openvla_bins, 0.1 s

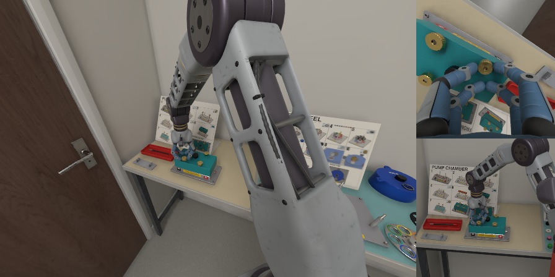R -117 81 686, 0 84 55, -99 8 -12, 24, tips 18 -20 147, 18 20 147, -18 7 143, -18 -9 143. Base. Head -18 33. Camera 541, 0 -84 -54

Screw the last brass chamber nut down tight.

127 128 128 128 118 122 68 128 128 128 128 128 128 128 132 129 128 125 129 128 128 128 128 128
